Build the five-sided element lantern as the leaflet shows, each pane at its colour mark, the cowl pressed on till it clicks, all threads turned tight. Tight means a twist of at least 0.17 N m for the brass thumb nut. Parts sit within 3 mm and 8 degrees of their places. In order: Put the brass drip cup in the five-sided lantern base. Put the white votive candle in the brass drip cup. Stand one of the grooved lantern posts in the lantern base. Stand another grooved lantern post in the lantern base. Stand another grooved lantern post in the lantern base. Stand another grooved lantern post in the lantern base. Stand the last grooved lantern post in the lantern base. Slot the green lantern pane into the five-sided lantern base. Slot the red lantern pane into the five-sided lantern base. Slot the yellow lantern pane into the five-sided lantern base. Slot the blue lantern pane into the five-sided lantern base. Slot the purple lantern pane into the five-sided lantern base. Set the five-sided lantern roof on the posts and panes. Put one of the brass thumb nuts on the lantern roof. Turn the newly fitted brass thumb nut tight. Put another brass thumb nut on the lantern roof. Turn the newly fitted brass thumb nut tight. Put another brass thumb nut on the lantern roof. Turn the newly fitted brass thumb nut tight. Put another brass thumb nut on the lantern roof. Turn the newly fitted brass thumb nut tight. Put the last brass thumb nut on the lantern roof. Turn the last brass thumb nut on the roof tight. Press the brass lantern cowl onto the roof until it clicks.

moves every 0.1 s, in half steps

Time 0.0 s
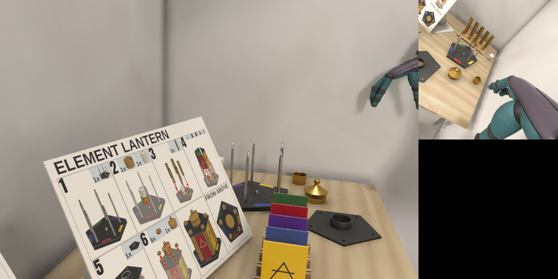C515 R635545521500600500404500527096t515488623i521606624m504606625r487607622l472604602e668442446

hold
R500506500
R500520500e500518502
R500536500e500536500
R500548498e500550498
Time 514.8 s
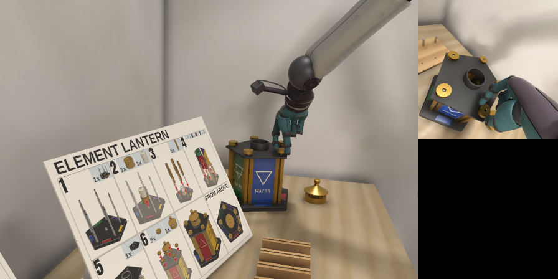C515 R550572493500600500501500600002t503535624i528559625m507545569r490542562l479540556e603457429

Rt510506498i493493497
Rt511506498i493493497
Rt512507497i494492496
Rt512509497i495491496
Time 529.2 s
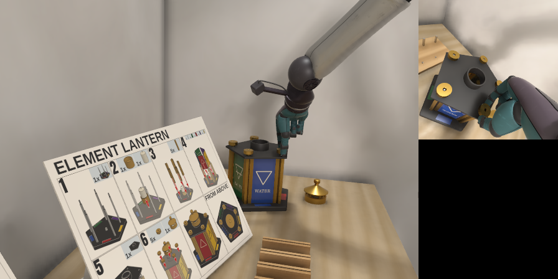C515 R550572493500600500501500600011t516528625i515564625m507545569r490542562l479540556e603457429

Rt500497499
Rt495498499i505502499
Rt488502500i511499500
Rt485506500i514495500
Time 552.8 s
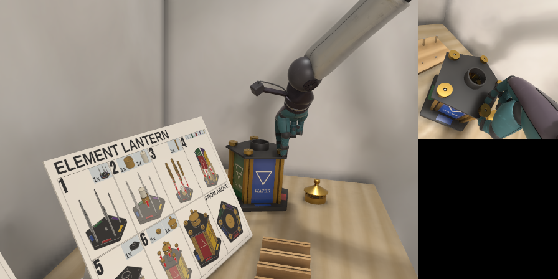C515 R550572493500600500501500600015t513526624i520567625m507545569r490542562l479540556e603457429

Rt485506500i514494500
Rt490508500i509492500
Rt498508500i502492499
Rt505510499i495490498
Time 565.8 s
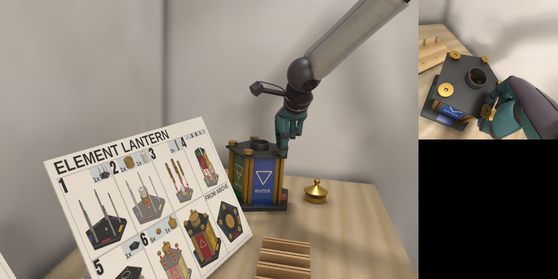C515 R550572493500600500501500600016t515525624i515569625m506544574r491540566l479539559e602458429

Rt500505500i500496500
Rt500499500i500495500
Rt500499500
Rt500502500i500498500
Rt502519495i503483494m500500498r500500498l500500499
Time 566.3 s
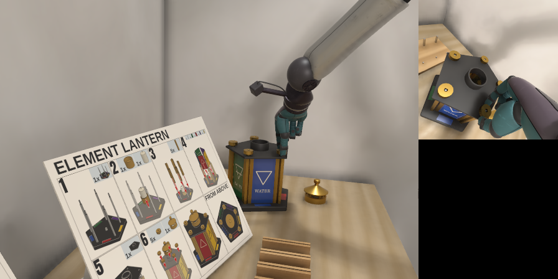C515 R550572493500600500501500600012t515527625i515565626m506544574r491540566l479539559e603458429

Rt504533487i506470486m500500497r500500497l501500497
Rt505540480i507463479m500500497
Rm500500497r500500497l501501497
Rt506540481i508463480m500500497r500500497
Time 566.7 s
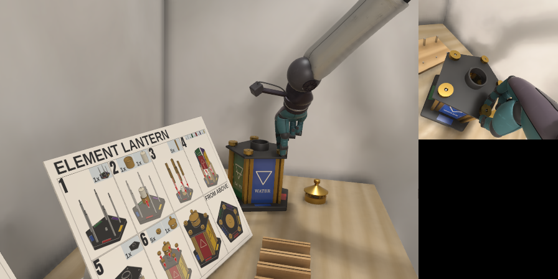C515 R550573493500600500501500600008t514530624i516563625m506544571r491540563l479539556e602458429

Rm500500497l500500498
Rm500500497r499500497l500500498
hold
Rt507540480m500500497r500501497l500501498
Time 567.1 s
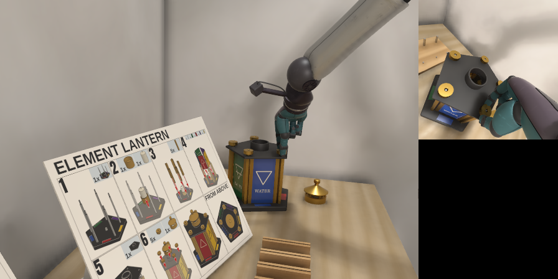C515 R550573493500600500501500600008t514530624i515562625m506544567r490540560l479540554e602458429

R502498498500510500500
R502498498500526500500m500500497r500501498l500501498
R502498500500540500500
R502498500500546500500
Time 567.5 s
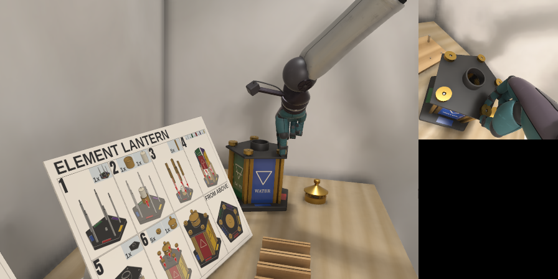C515 R550572493500600500510500600008t513530624i515563625m506544564r490541557l479541552e600458429

R502498500500548500500m500501499r500501499l500501499
R504498499500550500500
R504498499500540500500
Rt513539480r499501499
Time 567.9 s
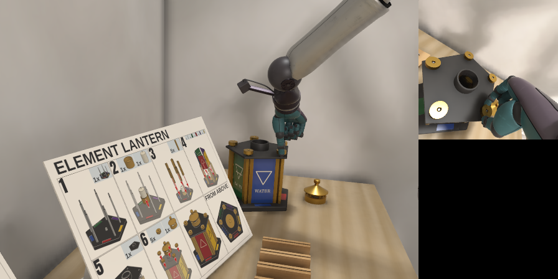C515 R549573493500600500540500592008t509531624i516563625m506545563r490542556l478542551e595461429

hold
hold
R504498499500504500500t515539480i507464480r500501500
R504498499500518500500
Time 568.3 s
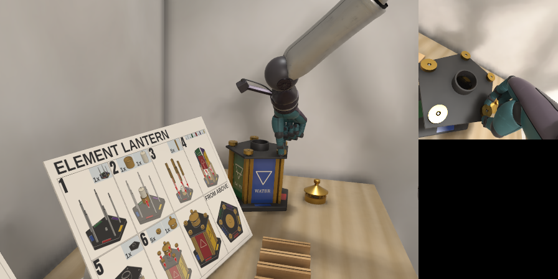C515 R549573493500600500543500590008t509531624i516563625m506545563r490543556l478542551e594461429

R504498499500532500500
R504498499498544500500
R504498499498548500500
R504498499498550500500t515540480i507464481
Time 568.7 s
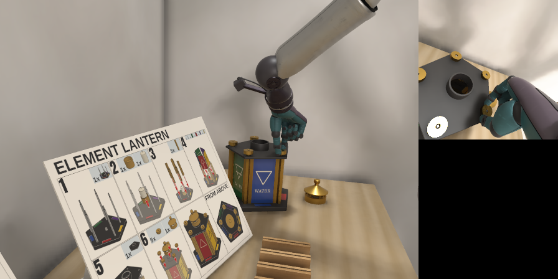C515 R549572494499600500562500579007t514531624i517562625m506545563r490543556l478542551e590464429

R507498497498546498500
R507500495500534498500
hold
hold
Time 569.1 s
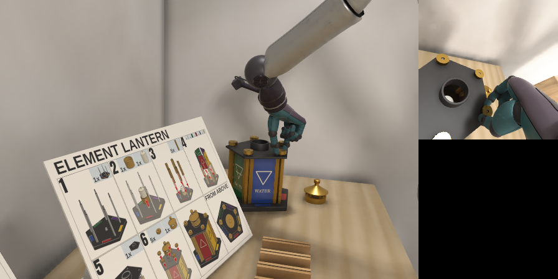C515 R549572494500600501577500564008t516531624i516562625m506545563r490543556l478542551e585467430

Rt508539480
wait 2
R505498497t505521493i503480493
R504498499t501500500i500499500
Rt500498500i500502500
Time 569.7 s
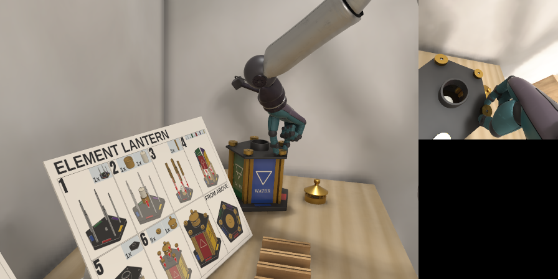C515 R550572494500600500577500563010t516529624i516564626m506545563r490543556l478542551e585467430

Rt500496500i499504500
Rt500493500i499506500m500499503r500499502l500499501
R502500502i499506500m500499507r500497503l501497503
Rt500497500i500502500m500498507r500499505l500499504
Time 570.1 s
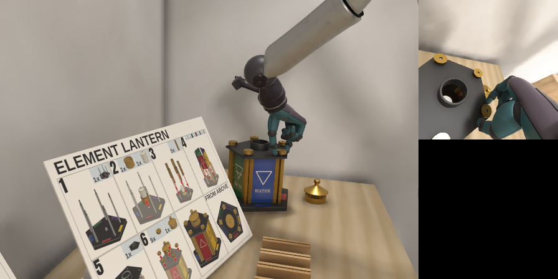C515 R550572493500600500578500563019t516523624i515571625m506544568r490541558l478540553e585467430

Rm500500506r500499503l500499503
Rt500501500i500499500m500500505r500501504l501499505
R502496500t499501500m500500502r500500504
R502480500m500500502l501500504
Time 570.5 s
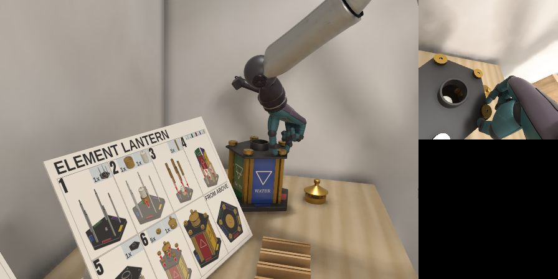C515 R550572493500600500578500563018t515523624i515570626m506543573r490541564l479539558e585467431

R502464500r500500502
R502452500
R502454500r500499501
R502468500
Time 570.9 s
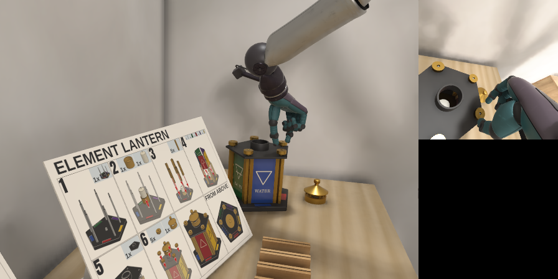C515 R550565494500600500578500563018t515523624i515570626m506543574r490541565l479539560e589465430

Rr500499501
hold
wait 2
Rt500496501i500505501m500500505
Rt500486502i502515502m499505523
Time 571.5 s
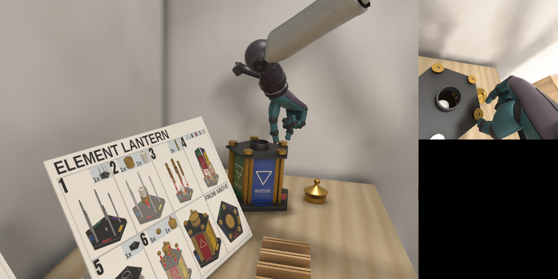C515 R550564494500600500578500563020t515523625i515572626m506543575r490540566l479539560e589464430

Rt500474501i505527501m498528544
Rt500471498i506525499m498549544
Rt500479496i506518496m500555524
Rm502533505
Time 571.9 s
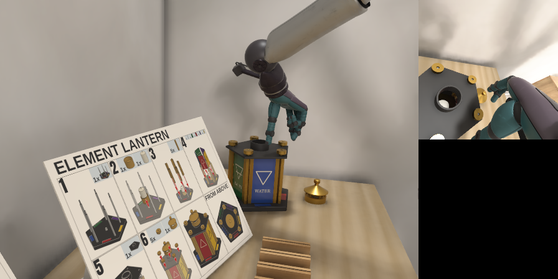C515 R550564494500600500578500563088t515492624i522601626m504589626r490540566l479539560e589464430

Rm502517499
hold
hold
hold
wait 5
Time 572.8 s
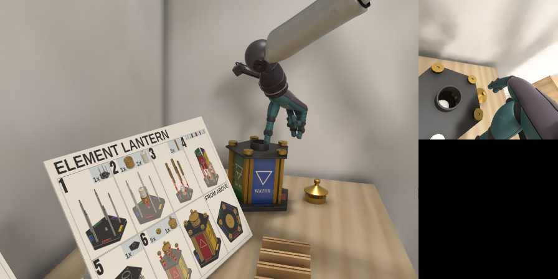C515 R550564494500600500578500563096t515488623i523605624m506606625r490540566l479539560e589464430

R523488510500494502500t500504501i500497501m500497500
R547478520500486502500t500518502i500483502m500488500
R585484536500480500500i500484501m500488500
R612504546500476500500t500514500i500488500m500488500
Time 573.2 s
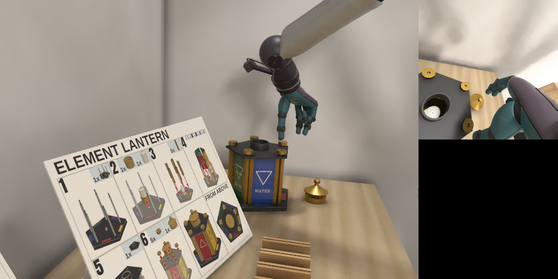C515 R559562498500600500572500569073t515504625i523589626m506595625r490540566l479539560e596461429

R622538550500474500500t500511500i500490500m500488500
R612566546500472500500t500513500i500488500m500488500e531488519
R588594534500472500500t500514500i500489500m500488500
R561608522500474500500t500511500i500488500m500488500
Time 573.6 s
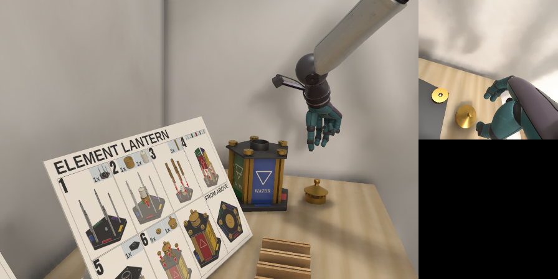C515 R577574505500600500560500580043t515519624i523576626m506579625r490540566l479539560e602458432

R535604512500478500500t500502500i500495500m500489500
R517586505500484500500t500502500i500495500m500495500
R508552501t501500500i500498500m501500500
R504524501502496500500t501508498i500494499m500498499r500500499l500500499
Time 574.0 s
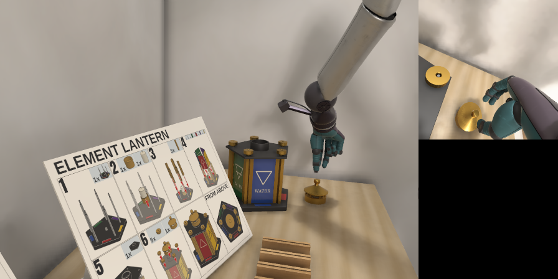C515 R580587506500600499552501585034t515522624i523570626m507573625r490540566l479539560e592463436

Rt500502500i501500500m500498500r500501500l500499500
Rt500507499i500497499m500496499r500500499l500500499
Rt500498500i500502500m500499500r500500501l500500501
Rt500498500
R500510500m500501501
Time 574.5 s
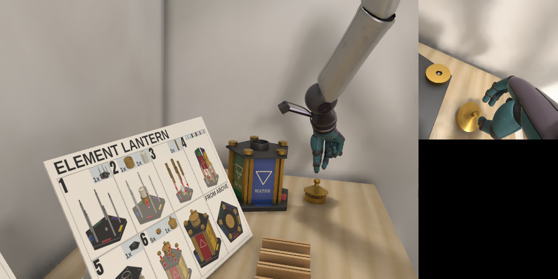C515 R580588506500600500552500586028t515525624i524569625m506569625r490540566l479539560e591464436

R500532500
R500548502l500500499
R500556502
R502544500
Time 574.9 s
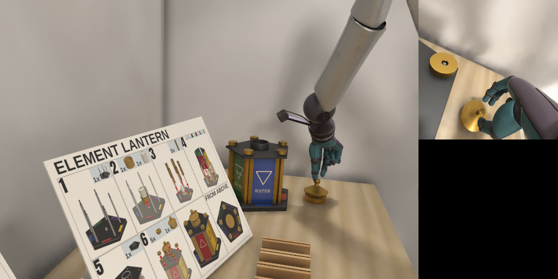C515 R579595507500600500552500585030t515524624i524569625m506570626r490540566l478539559e584468437

R502526498
hold
hold
Rt500504501i500496501m500494500
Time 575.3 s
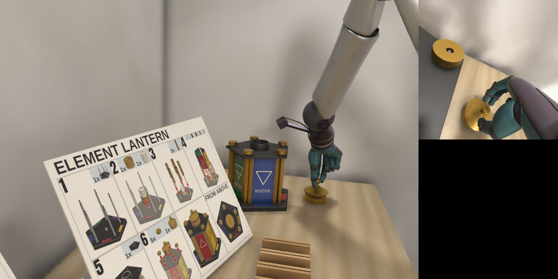C515 R579598506500600500552500585030t515524624i524569625m506570626r490540566l478539559e581471437

hold
Rt500504500i500495500m500494500
Rt500506500i500493500m500494500
Ri500493500m500494500
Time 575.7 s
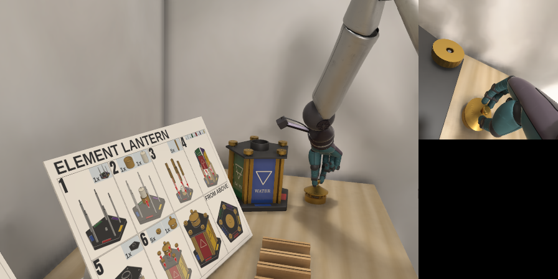C515 R579598506500600500552500585018t515529625i524563626m506563626r490540566l478539559e581471437

Rt500504500i500493500m500494500
Rt500505500i500493500m500494500
Rt500503499i500493499m500499499
Rt500504499i499497499m500497499
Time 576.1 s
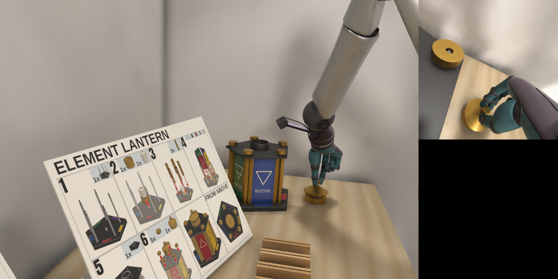C515 R579598506500600500552500585010t515533625i524557627m507558627r490540566l478539559e581471437

R502500500t501509497i499496498m499495497r500500498l501500499
Rt501512496i499495497m499494497r500500497l501500497
Rr500500497
Ri498494498m500494498r500500497l501500497
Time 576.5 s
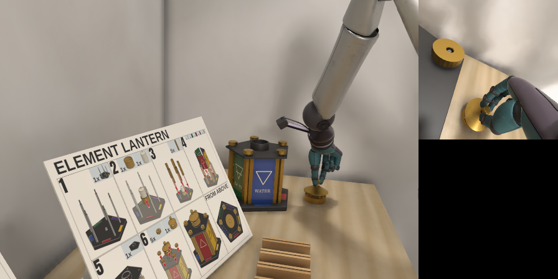C515 R579598506500600500552500585007t515534624i524556625m506557625r490540564l479539557e581471437

Rr500500497
Rr500500497l500501498
Ri499494498r500500497l500500498
hold
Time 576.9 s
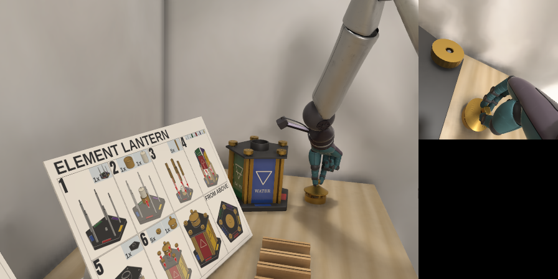C515 R579598506500600500552500585007t515534624i524556626m506557626r490540560l479539554e581471437

Rr500501497l500501498
R502494500
R502470500
R502438500r499501499l500501499
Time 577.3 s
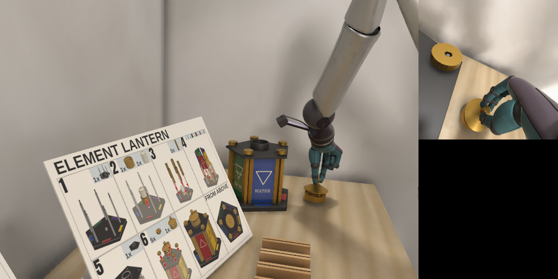C515 R579595507500600500552500585007t515534624i524556626m506557626r490541557l479541552e582470437

R502398500e600436485
R502368500
R496352499t500513497i498493498m500493497r500501499
R486348500t500514496i498492497m500492496
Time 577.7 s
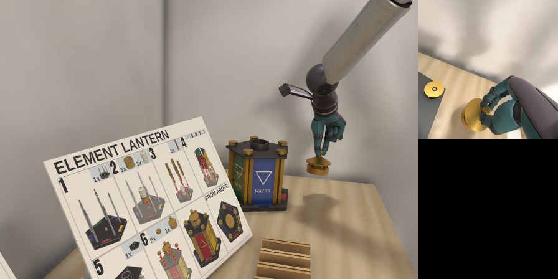C515 R579577507500600500552500585007t515534624i524556626m506557626r490542557l478541551e601459433

R460358500t501515495r500501499
R429374501r500501499
R392408501
R366444503
